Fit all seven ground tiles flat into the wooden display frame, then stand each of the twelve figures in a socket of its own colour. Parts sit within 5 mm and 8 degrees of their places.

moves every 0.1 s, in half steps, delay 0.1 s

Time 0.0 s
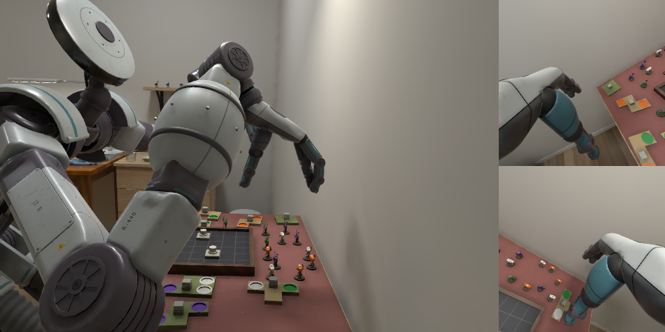C511 R517541429500600500600500503119t521486652i530630654m506630655e458563351 L487540551500600500400500499119t521514652i530370654m506370654e436556638

hold
B499498500
B495494500
B490488500
B486482500
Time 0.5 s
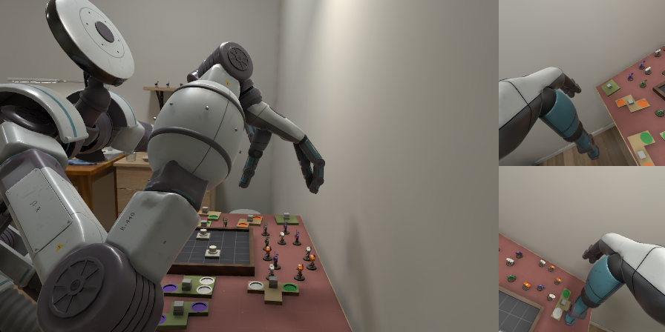C511 R515541427500600499600500503119t521486652i530630654m506630655e456563348 L486541549500600499400500499119t521514652i530370654m506370654e434556636

B481476500
B477472500
B474468500
B473465500
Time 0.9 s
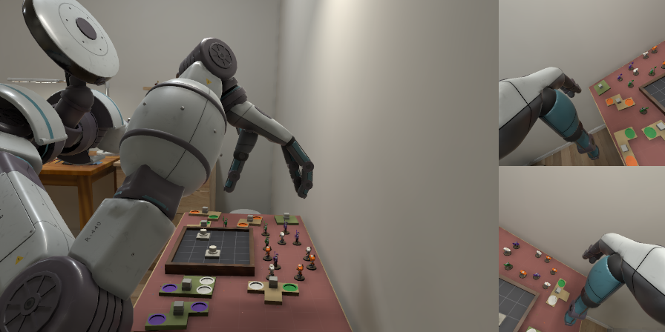C511 R506541416500600500600500503119t521486652i530630654m506630655e447563337 L477540537500600499400500499119t521514652i530370654m506370654e425556625

B471463500
B470462500
B470462500
B471464500
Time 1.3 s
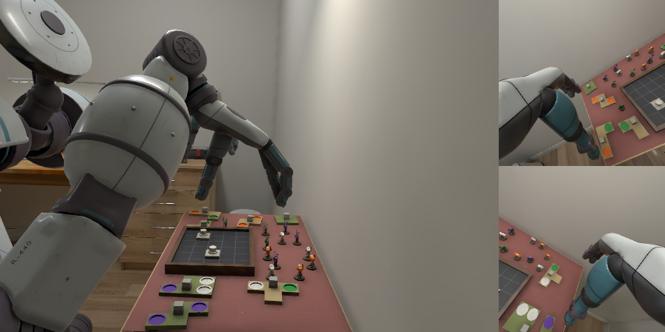C511 R494541400500600500600500503119t521486652i530630654m506630655e435563321 L465540521500600500400500499119t521514652i530370654m506370654e413556609

B473466500
B476470500
B479474500
B483479500
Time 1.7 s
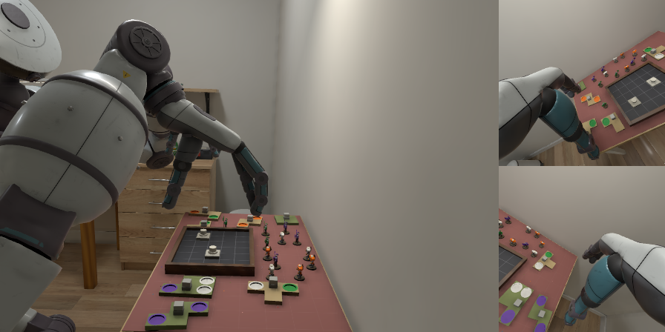C511 R484541387500600500600500503119t521486652i530630654m506630655e425563308 L455540508500600500400500499119t521514652i530370654m506370654e403556596

B487484500
B492490500
hold
hold
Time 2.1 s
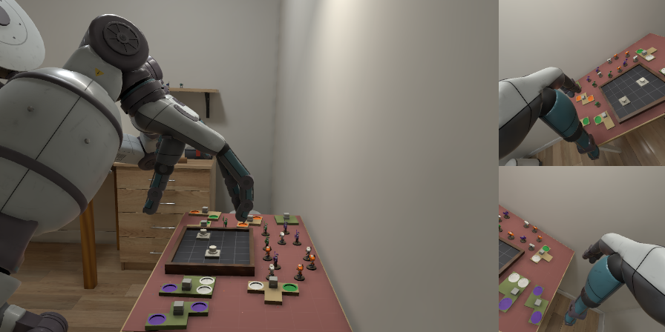C511 R480541382500600500600500503119t521486652i530630654m506630655e422563304 L451540503500600500400500499119t521514652i530370654m506370654e400556591

hold
hold
hold
hold
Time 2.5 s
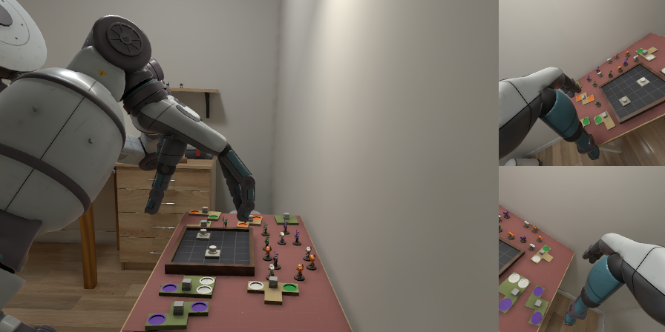C511 R481541382500600500600500503119t521486652i530630654m506630655e422563304 L452540504500600500400500499119t521514652i530370654m506370654e400556592

hold
hold
hold
R500492500e500494500 L500492500e498492500
R498480500e498482502 L498480500e496480502
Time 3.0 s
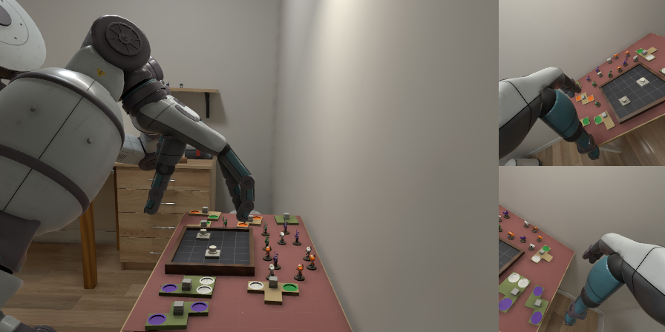C511 R481541382500600500600500503119t521486652i530630654m506630655e422563304 L452540504500600500400500499119t521514652i530370654m506370654e400555591

R498468500e496470502 L498468500e494466501
R498460500e496462504 L498460500e492458501
R500450500e498456504 L500452500e494450501
R500442500500500498500e501452506 L500444500500500498500e498446498
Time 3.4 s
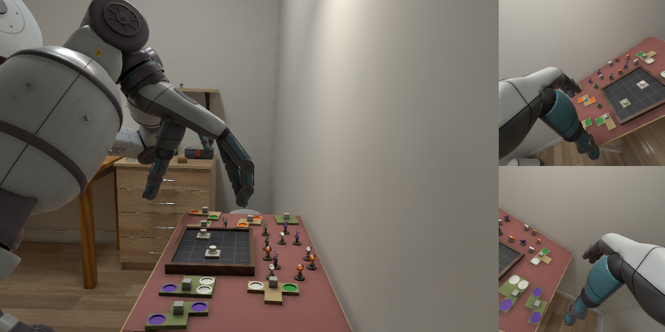C511 R480532382500600500600500503119t521486652i530630654m506630655e421555305 L452531504500600500400500499119t521514652i530370654m506370654e399547591

R500446500e501454506 L500446500e500450498
R500452500e499458506 L500450500e498454498
R500456500e498458504 L500456500e496456500
R500458500e498458504 L500458500e494458499
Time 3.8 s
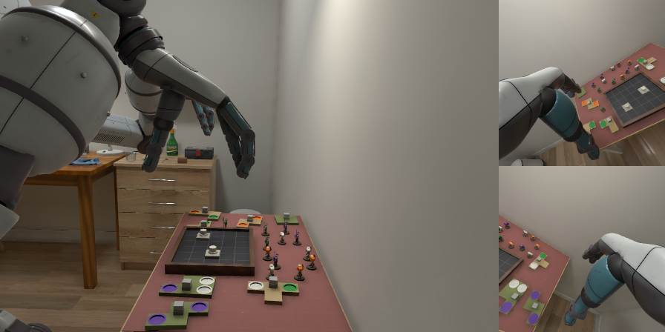C511 R480521382501600500600499503119t521486652i530630654m506630655e421546306 L452521504501600500400501499119t521514652i530370654m506370654e399537591

R500458500e498458504 L500458500e494458499
R500456500e498456504 L500454500e496456500
R500456500e498458502 L500456500e494456499
R500456500e498458504 L500458500e494456499
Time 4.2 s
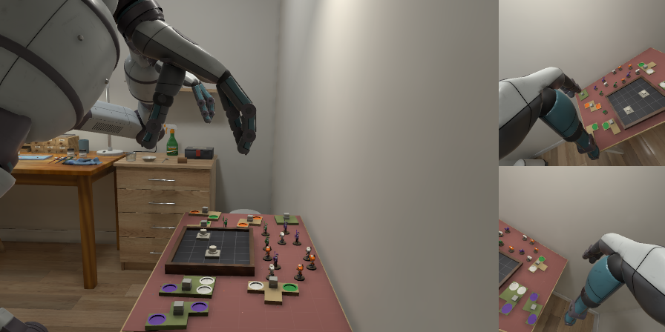C511 R480512382501600500600499503119t521486652i530630654m506630655e421537306 L452512504501600500400501499119t521514652i530370654m506370654e398528591

R500456500e498456504 L500456500e494456499
R500454500e496454502 L500454500e494454499
R500452500e496454502 L500452500e494454499
R500452500e496454504 L500452500e492452499
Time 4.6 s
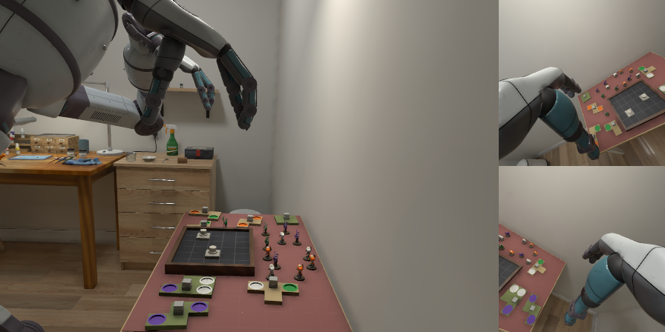C511 R480503382501600500600499502119t521486652i530630654m506630655e420528307 L452502504501600500400501499119t521514652i530370654m506370654e397518591

R500456500e494454503 L500454500e490452501
R500456500e492454501 L500456500e488452501
R500456500e492454503 L500456500e488454501
R500460500e488458503 L500460500e484456500
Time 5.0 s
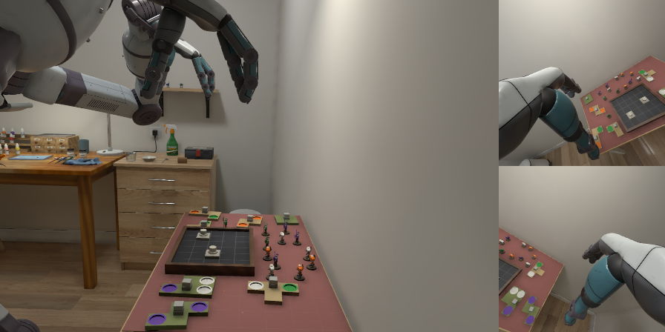C511 R480493382501600500600499503119t521486652i530630654m506630655e419519308 L452493504501600500400501499119t521514652i530370654m506370654e395508591

R500472500e482462500 L500470500e478458504
R502486500e486476501 L500484500e481472504
R502500500500500502500e494494503 L500498500500500502500
hold
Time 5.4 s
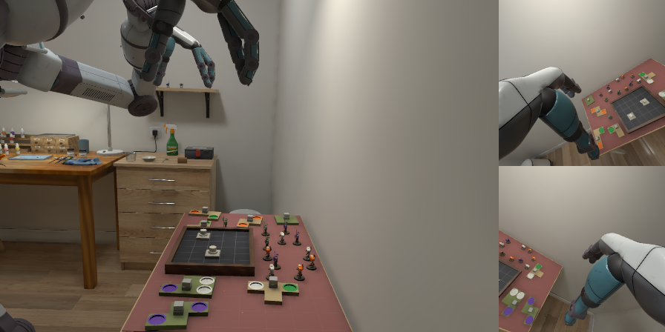C511 R480490382500600500600500502119t521486652i530630654m506630655e416514308 L451489504500600500400500499119t521514652i530370654m506370654e392502591

hold
hold
hold
hold
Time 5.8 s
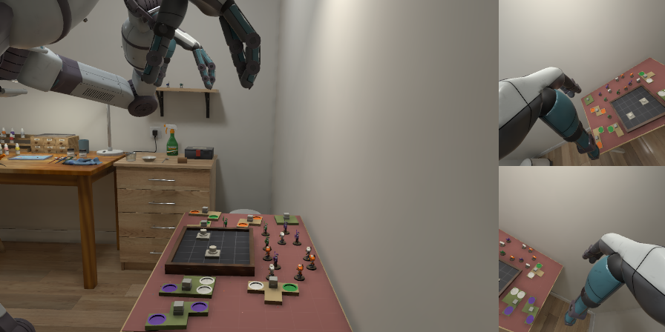C511 R481490382500600500600500503119t521486652i530630654m506630655e416514308 L452489504500600500400500499119t521514652i530370654m506370654e392502591

Li499500500m500506500
L502500500i496500500m500535495
Li494500499m501565470
Li493500499m502564449
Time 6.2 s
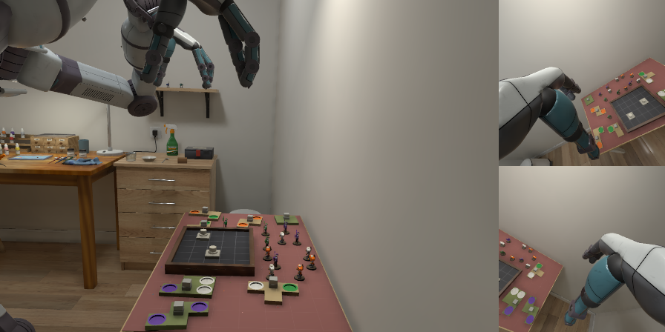C511 R481490382500600500600500503119t521486652i530630654m506630655e416514308 L452489504500600500400500499105t521514652i526371653m506406648e392502591

Lm503539446
Lm502513466
hold
Lm500501496
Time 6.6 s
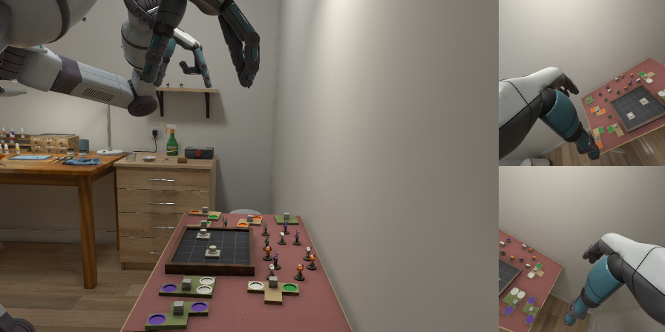C511 R481490382500600500600500503119t521486652i530630654m506630655e416514308 L452489504500600500400500499085t521514652i522370653m509445594e392502591

hold
L508512503t500497501i500511502e487496511
L521538506500502500500t500493501i500514502e463484526
L537564510t500490501i500515501e446476537
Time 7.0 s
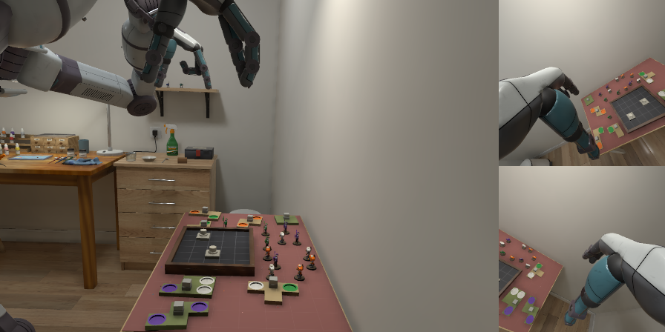C511 R481490382500600500600500503119t521486652i530630654m506630655e416514308 L454493504500600500400500499078t522511653i522380654m508445593e389501593

L547580515500504500500t500489500i500512500e447492531
L553588515t500490500i500511500e458516520
L555592514498504498500t500490500i500511500
L557590514498504498500t500489500i500511500
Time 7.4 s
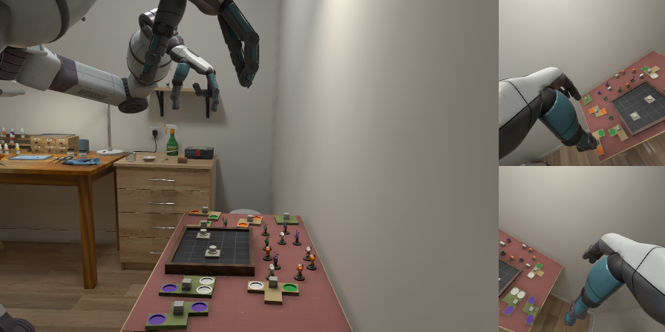C511 R481490382500600500600500503119t521486652i530630654m506630655e416514308 L464510507499600500400499502057t522498653i522394654m508445593e381503597

L555592514500504498500t500488500i500511500e480544496
L555592514500504498500t500488500i500511500e485548492
L555592514498504498500t500489500i501511500
L555590516498504498500t500489500i501511500
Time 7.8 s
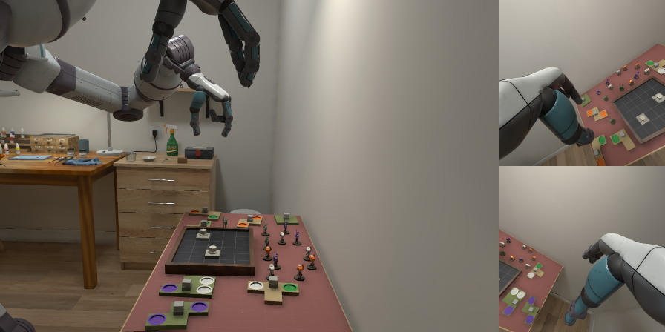C511 R481490382500600500600500503119t521486652i530630654m506630655e416514308 L475529510499600500400499505037t522484653i522408654m508445593e378511595

R500500500 L555590516500504498500t500490500i501510500
L555590514500504498500t500490500i500504500
L555590512500504498500t500490500i500504500
L555588514500504498500t500499500i499500500
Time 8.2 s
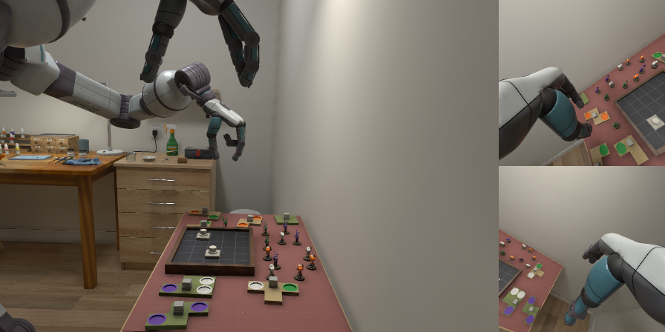C511 R481490382500600500600500503119t521486652i530630654m506630655e416514308 L486547513499600500400499508020t521472653i523416655m508445593e378518593

L557586514500504498500t500501500i500504500m500500498
L555584516500504498500t499500500i500500501m500501500e508528483
L555582516500504496500t500495500i500501500m500500501
L549576513500504496500m500500501
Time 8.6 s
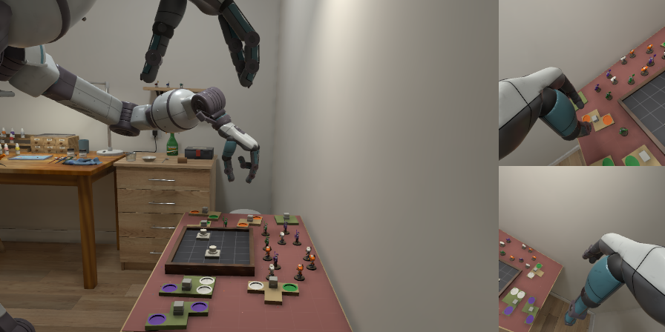C511 R481490382500600500600500503119t521486652i530630654m506630655e416514308 L497564516499600500401499511018t521471653i523417655m508446593e380525589

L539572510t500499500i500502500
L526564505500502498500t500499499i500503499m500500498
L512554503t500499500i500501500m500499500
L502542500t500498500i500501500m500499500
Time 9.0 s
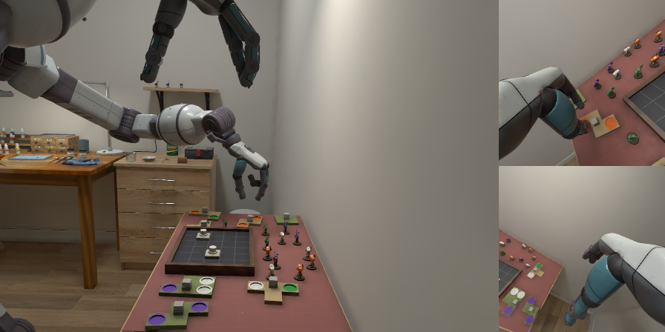C511 R481490382500600500600500503119t521486652i530630654m506630655e416514308 L503577517499600500401499513014t521468653i523420654m509446592e381530585

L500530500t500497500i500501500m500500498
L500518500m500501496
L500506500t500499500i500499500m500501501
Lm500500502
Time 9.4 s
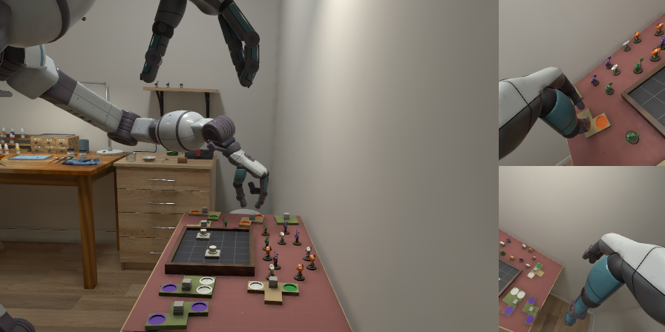C511 R481490382500600500600500503119t521486652i530630654m506630655e416514308 L503582517500600500401500513011t522465653i523421654m509446590e380532585

L500500500
Lm500500501
L500486500i500499500
L500460500
L508444519
